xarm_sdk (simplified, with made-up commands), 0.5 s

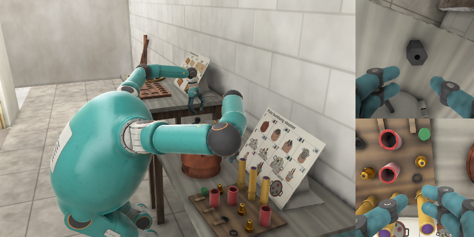R 417 -242 188, 0 2 -100, -1 100 2, 16, tips 0 -17 145, 12 16 146, -12 15 146. L 572 497 109, 12 -14 -98, 95 29 8, 37, tips 0 27 145, 12 -26 147, -12 -26 147. Base. Camera -85 -1190 769, 28 89 -37, 95 -30 -2
right.set_servo_cartesian([417.0, -242.2, 188.3, 179.0, 0.1, -179.4])
right.set_gripper_position(107)
right.move_thumb(0.0, -17.0, 145.4)
right.move_index(11.5, 16.4, 146.5)
right.move_middle(-11.5, 15.5, 146.2)
left.set_servo_cartesian([571.7, 496.9, 108.9, 175.3, 9.6, 106.2])
left.set_gripper_position(246)
left.move_thumb(0.0, 27.5, 145.3)
left.move_index(11.5, -26.3, 146.6)
left.move_middle(-11.5, -26.0, 146.8)
base.move(0.0, 0.0, 0.0)

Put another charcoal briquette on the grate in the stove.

right.set_servo_cartesian([416.8, -242.4, 188.5, 179.0, 0.1, -179.4])
right.set_gripper_position(108)
right.move_thumb(0.0, -16.8, 145.4)
right.move_index(11.5, 16.5, 146.5)
right.move_middle(-11.5, 15.3, 146.1)
left.set_servo_cartesian([574.6, 507.7, 87.8, 174.2, 11.7, 111.1])
left.set_gripper_position(245)
left.move_thumb(0.0, 27.3, 145.1)
left.move_index(11.5, -26.4, 146.6)
left.move_middle(-11.5, -26.1, 146.7)
base.move(0.0, -0.2, 0.0)
